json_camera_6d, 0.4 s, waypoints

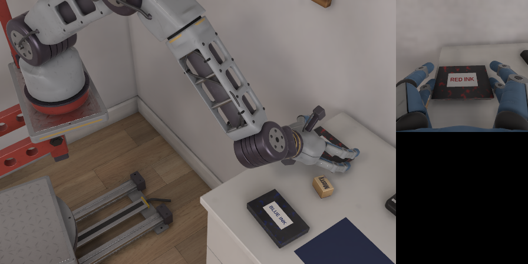R 295 23 1002, 71 -1 70, 57 59 -57, 105, tips 18 -61 146, 18 61 146, -18 62 146, -18 -61 146. Base. Camera 762, 0 -70 -71
{"arm": {"position": [0.295, 0.023, 1.002], "rotation": [0.410, -0.808, -0.422, 0.573, 0.588, -0.571], "gripper": 0.105, "thumb": [0.018, -0.061, 0.146], "index": [0.018, 0.061, 0.146], "middle": [-0.018, 0.062, 0.146], "ring": [-0.018, -0.061, 0.146]}, "base": [0.000, 0.000, 0.000]}

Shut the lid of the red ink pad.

{"arm": {"position": [0.294, 0.018, 0.996], "rotation": [0.410, -0.808, -0.422, 0.573, 0.589, -0.570], "gripper": 0.126, "thumb": [0.018, -0.073, 0.146], "index": [0.018, 0.073, 0.146], "middle": [-0.018, 0.071, 0.148], "ring": [-0.018, -0.071, 0.148]}, "base": [0.000, 0.000, 0.000]}
